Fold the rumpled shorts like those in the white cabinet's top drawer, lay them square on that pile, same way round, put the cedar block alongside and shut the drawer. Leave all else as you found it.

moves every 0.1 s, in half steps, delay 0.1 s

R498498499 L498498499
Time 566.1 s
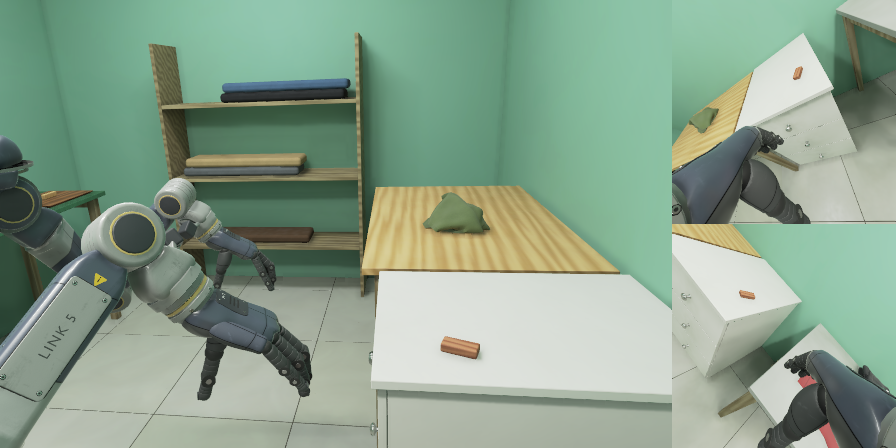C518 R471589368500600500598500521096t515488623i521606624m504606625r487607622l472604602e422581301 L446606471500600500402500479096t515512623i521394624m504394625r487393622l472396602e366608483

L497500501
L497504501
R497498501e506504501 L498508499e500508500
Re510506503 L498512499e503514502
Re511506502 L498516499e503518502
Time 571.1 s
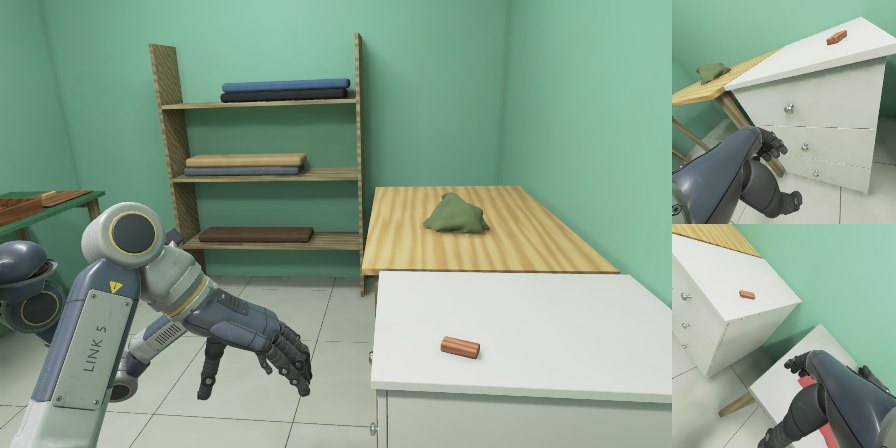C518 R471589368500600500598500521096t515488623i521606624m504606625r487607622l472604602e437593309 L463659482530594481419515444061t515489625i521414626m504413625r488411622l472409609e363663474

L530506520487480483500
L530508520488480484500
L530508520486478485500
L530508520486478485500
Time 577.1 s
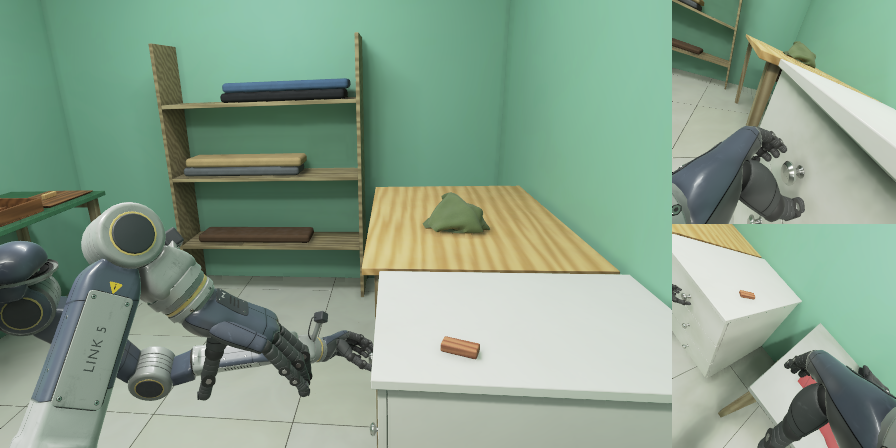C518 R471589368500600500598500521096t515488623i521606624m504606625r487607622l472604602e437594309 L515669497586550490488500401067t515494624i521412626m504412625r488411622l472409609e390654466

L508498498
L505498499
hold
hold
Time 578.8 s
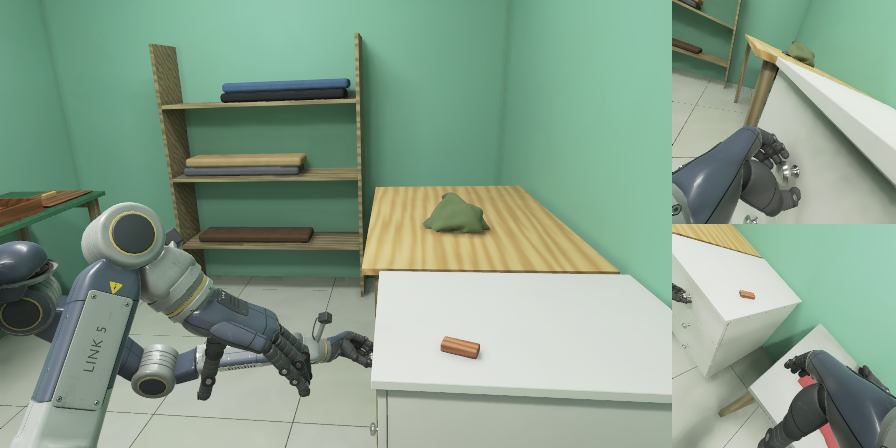C518 R471589368500600500598500521096t515488623i521606624m504606625r487607622l472604602e437594309 L517669497586550490488500401038t515481624i521426626m504429625r488428622l472428609e392652466

Lt500496500i500506500m500505500r500505500l501505500
Lt499495500i500507500m500501500r500505500l501505500
Lt499495500i500507500r500505500l500505500
Lt500495500i500507500r500505500l500505500
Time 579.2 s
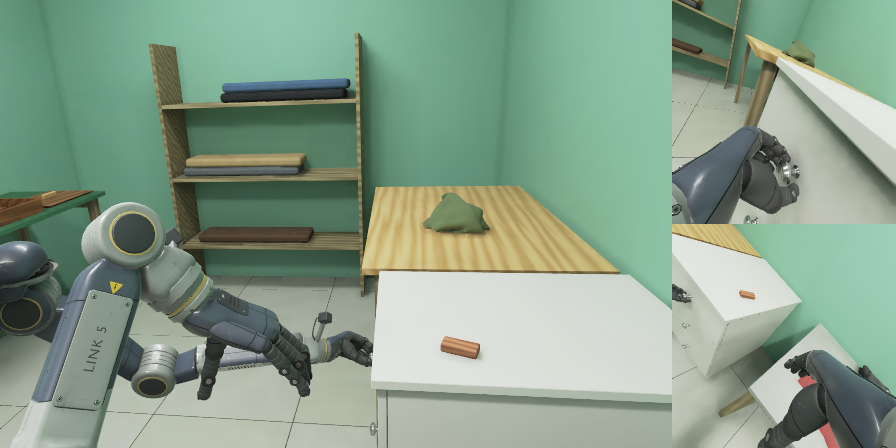C518 R471589368500600500598500521096t515488623i521606624m504606625r487607622l472604602e437594309 L517669497586550490488500401030t515476625i521433626m504431626r488434622l473434609e392652466

Lt500496499i500503499m500503499r500505500l500502500
Lt501485496i500509497m500507498
Lt503474491i499514495m500509497
Lt503470489i499516494m500510497
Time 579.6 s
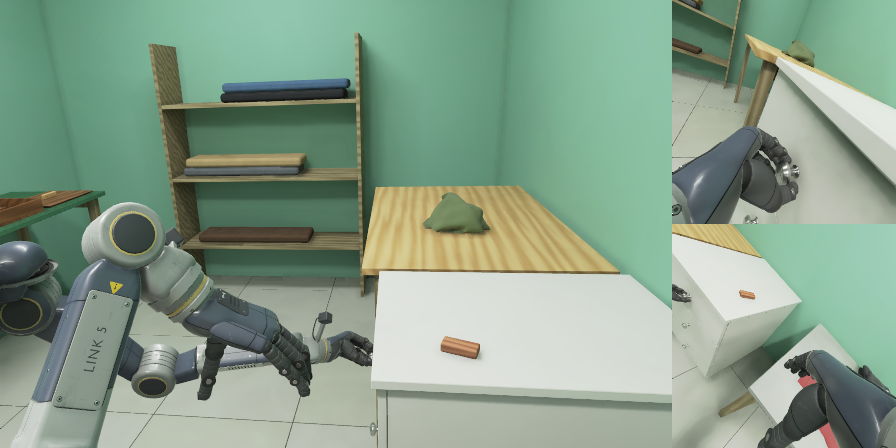C518 R471589368500600500598500521096t515488623i521606624m504606625r487607622l472604602e437594309 L517669497586550490488500401024t516473624i521436625m504432625r488439622l473437609e392652466

Lt503470489i499517494m500511496r500501500l500501500
Lt501473490m501512496
hold
Ll500501500
hold
L492496502t501473490m501511497
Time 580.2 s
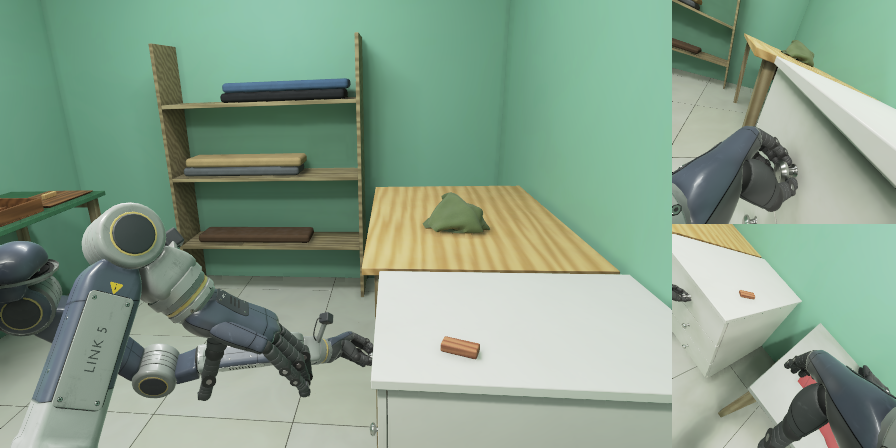C518 R471589368500600500598500521096t515488623i521606624m504606625r487607622l472604602e437593309 L518669497586550489488500401020t517470623i522438625m504432625r488440622l472438609e393652466

L486496504
L481496505
L475498507
L468498507
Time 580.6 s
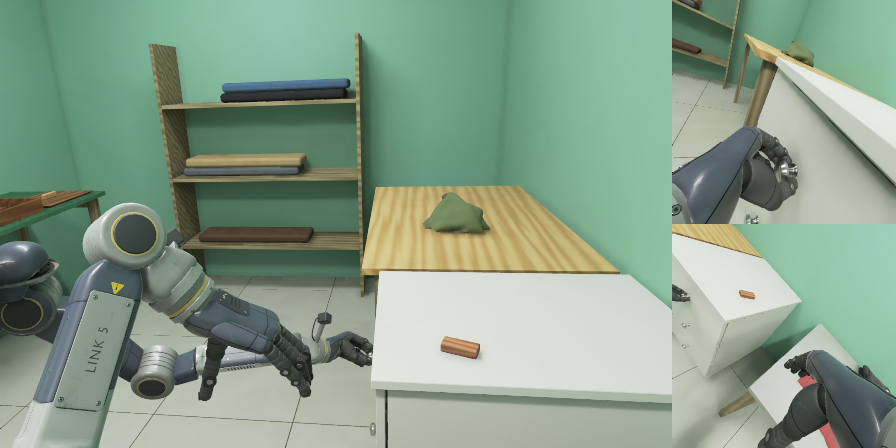C518 R472590368500600500598500521096t515488623i521606624m504606625r487607622l472604602e437593309 L516669497586550489488500401020t517469624i522437625m503431626r488440622l472439609e391653466

L460496509
L454498508
L450498510
L448498509
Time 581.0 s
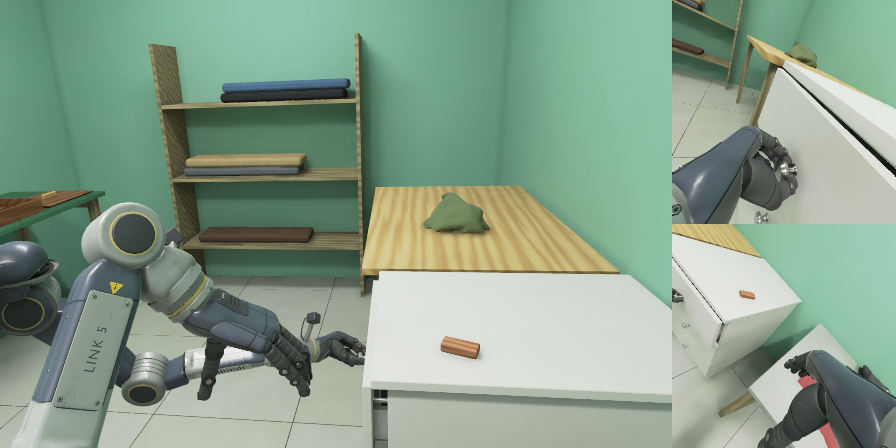C518 R471589368500600500598500521096t515488623i521606624m504606625r487607622l472604602e437593309 L509669497586550489488500401019t517469623i522438625m503431626r488440622l472439609e386657466

L447498511
L447498511
L447498511
L448498509
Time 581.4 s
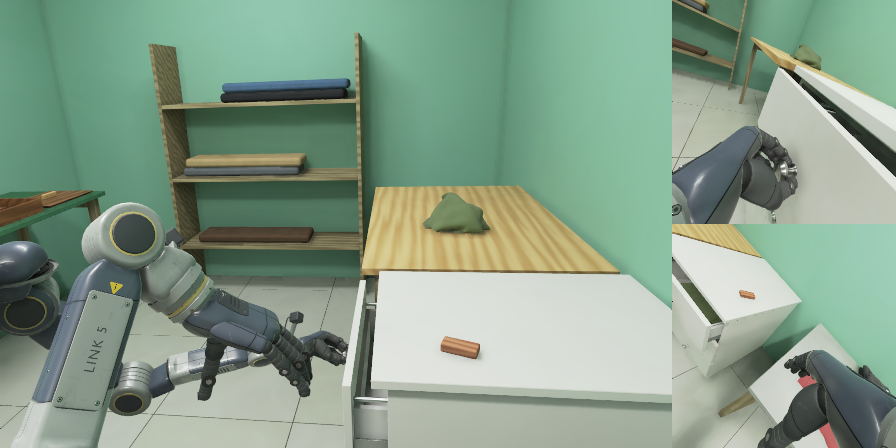C518 R471589368500600500598500521096t515488623i521606624m504606625r487607622l472604602e437593309 L498669499586550489488500401019t517469623i522438625m504431626r488440622l472439609e375663464

L448498509
L447498511
L446498510
L446498510
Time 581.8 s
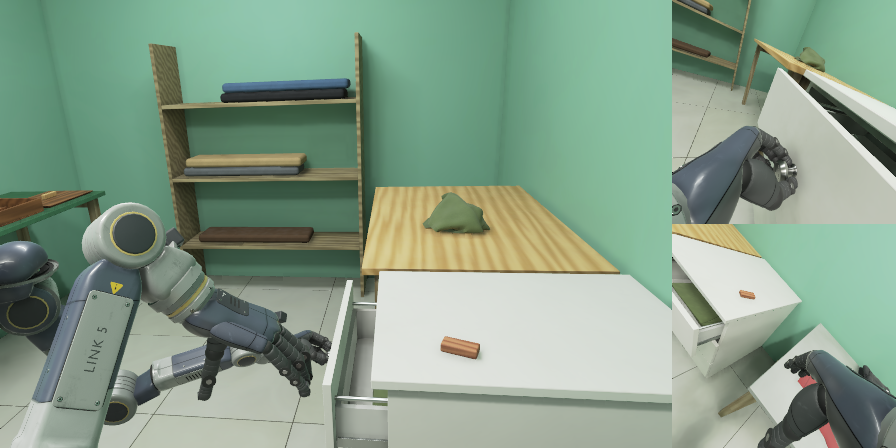C518 R471589368500600500598500521096t515488623i521606624m504606625r487607622l472604602e437594309 L488669500586550489488500401019t517468623i522438625m504431626r488440622l472439609e367667461

L447498511
L448498509
L448498509
L446498510
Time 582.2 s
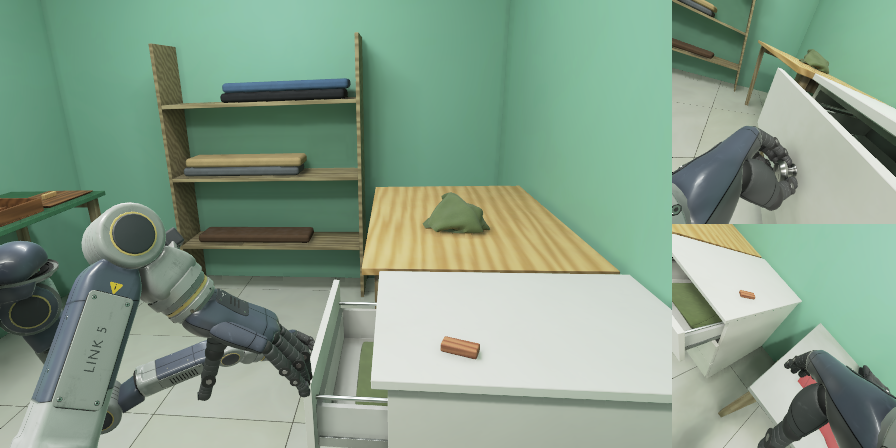C518 R471589368500600500598500521096t515488623i521606624m504606625r487607622l472604602e437594309 L479669501586550489488500401019t517468623i522438624m504431626r488440622l472439609e361669458

L446498510
L446498510
L448498509
L448498509
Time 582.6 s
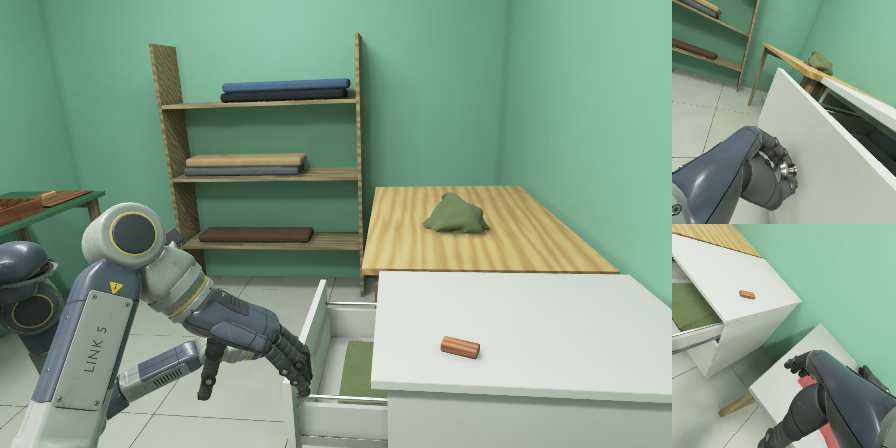C518 R471589368500600500598500521096t515488623i521606624m504606625r487607622l472604602e437594309 L468669502586550489488500401019t517468623i522438624m504431626r488440622l472439609e353671452

L448498509
L446498510
L446498510500498500500
L446498510
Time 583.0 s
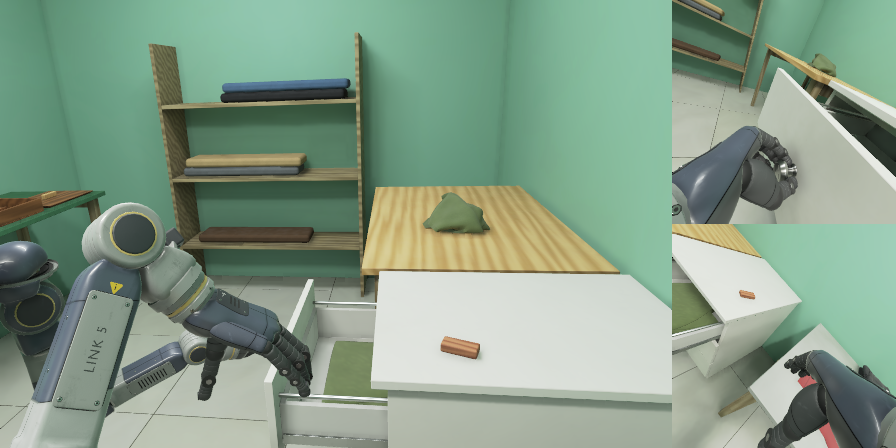C518 R471589368500600500598500521096t515488623i521606624m504606625r487607622l472604602e437594309 L458669504586550490488500401019t517468623i522438624m504431626r488440622l472439609e346672446

L448498509
L448498509
L453498510
L458498508
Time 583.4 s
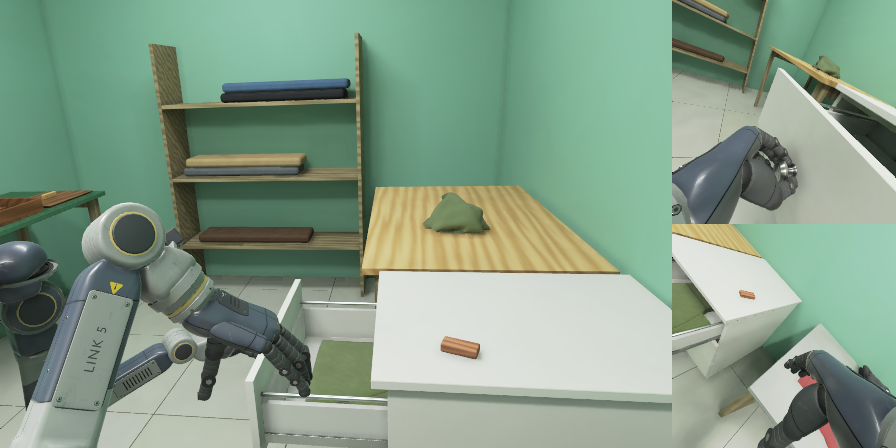C518 R471589368500600500598500521096t515488623i521606624m504606625r487607622l472604602e437594309 L449669505586550490488500401018t517468623i522439624m504432626r488440622l472439609e342671440

L465498508
L471498506
L475498507
L481498505
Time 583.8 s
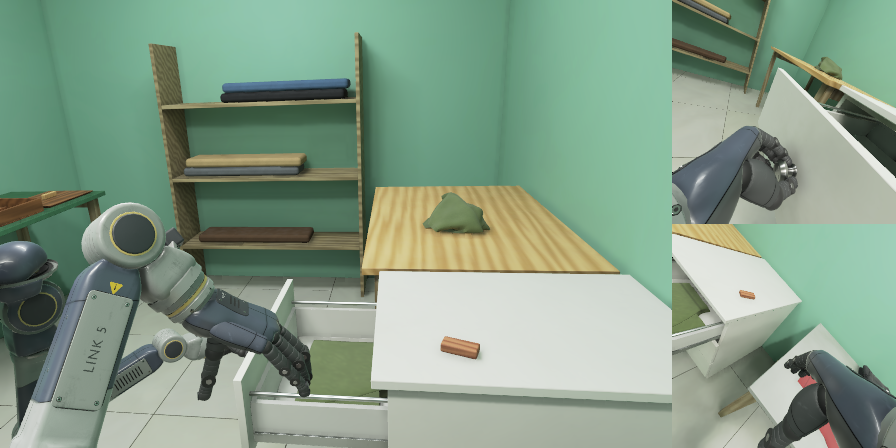C518 R471589368500600500598500521096t515488623i521606624m504606625r487607622l472604602e437594309 L444669505586550490488500401018t517468623i522438624m504432626r488440622l472439609e340671437

hold
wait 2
L491498504
hold
L486498504
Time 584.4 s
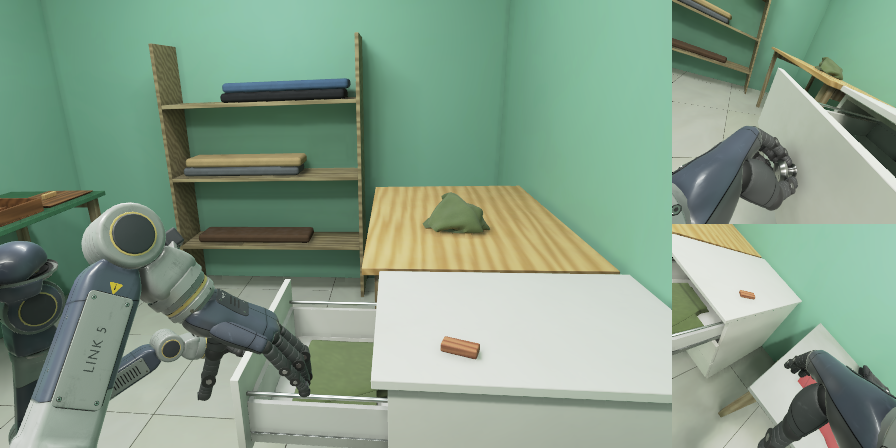C518 R471589368500600500598500521096t515488623i521606624m504606625r487607622l472604602e437594309 L443669505586550490488500401018t517468623i522439624m504432626r488440622l472439609e339671436

L484498504
L481498505
L481498505
L481498505
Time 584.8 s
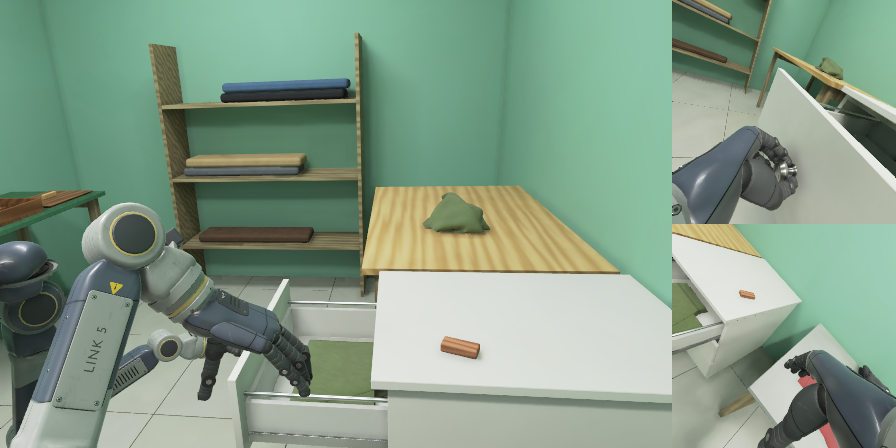C518 R471589368500600500598500521096t515488623i521606624m504606625r487607622l472604602e437594309 L441669506586550490488500401018t517468623i522438624m504432626r488440622l472439609e339670434

L481498505
L481498505
L481498505
L481496505
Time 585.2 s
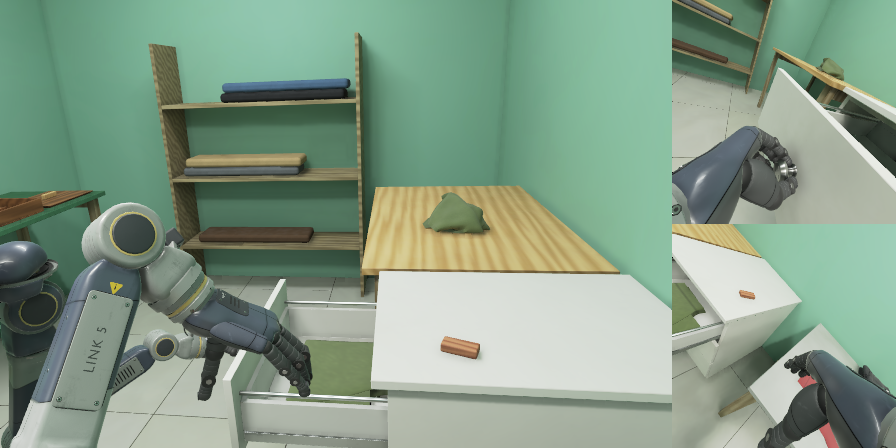C518 R471589368500600500598500521096t515488623i521606624m504606625r487607622l472604602e437594309 L439669506586550490488500401018t517468623i522438624m504432626r488440622l472439609e338670433

L481496505
L481496505
L481498505
L481498505
